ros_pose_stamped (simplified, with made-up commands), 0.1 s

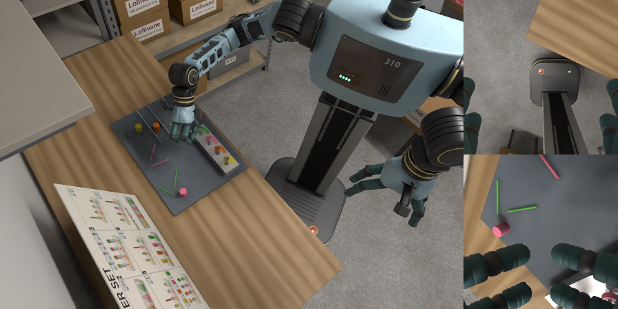R 377 -414 96, 46 24 -85, -84 -18 -51, 15, tips 19 -15 109, 19 16 109, -19 15 109, -19 -15 109. L 434 126 370, 0 0 -100, 0 -100 0, 112, tips 19 66 131, 19 -66 131, -19 -66 131, -19 66 131. Base. Camera 830 -38 965, -48 -22 -85, -48 88 4
right_pose: {position: {x: 0.3771, y: -0.4141, z: 0.0959}, orientation: {x: -0.761, y: 0.590, z: -0.115, w: 0.245}}
right_gripper: {position: 0.0147}
right_thumb: {thumb_x: 0.0186, thumb_y: -0.0153, thumb_z: 0.1089}
right_index: {index_x: 0.0186, index_y: 0.0156, index_z: 0.1094}
right_middle: {middle_x: -0.0186, middle_y: 0.0153, middle_z: 0.1091}
right_ring: {ring_x: -0.0186, ring_y: -0.0154, ring_z: 0.1091}
left_pose: {position: {x: 0.4338, y: 0.1259, z: 0.3705}, orientation: {x: -1.000, y: 0.000, z: 0.000, w: 0.000}}
left_gripper: {position: 0.1117}
left_thumb: {thumb_x: 0.0186, thumb_y: 0.0661, thumb_z: 0.1310}
left_index: {index_x: 0.0186, index_y: -0.0661, index_z: 0.1310}
left_middle: {middle_x: -0.0186, middle_y: -0.0661, middle_z: 0.1310}
left_ring: {ring_x: -0.0186, ring_y: 0.0662, ring_z: 0.1310}
base: {forward: 0.0000, left: 0.0000, turn_left: 0.000}

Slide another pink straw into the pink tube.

right_pose: {position: {x: 0.3891, y: -0.4336, z: 0.0803}, orientation: {x: -0.871, y: 0.470, z: -0.084, w: 0.121}}
right_gripper: {position: 0.0148}
right_thumb: {thumb_x: 0.0186, thumb_y: -0.0154, thumb_z: 0.1088}
right_index: {index_x: 0.0186, index_y: 0.0157, index_z: 0.1093}
right_middle: {middle_x: -0.0186, middle_y: 0.0152, middle_z: 0.1090}
right_ring: {ring_x: -0.0186, ring_y: -0.0152, ring_z: 0.1090}
left_pose: {position: {x: 0.4339, y: 0.1260, z: 0.3704}, orientation: {x: -1.000, y: 0.000, z: 0.001, w: 0.000}}
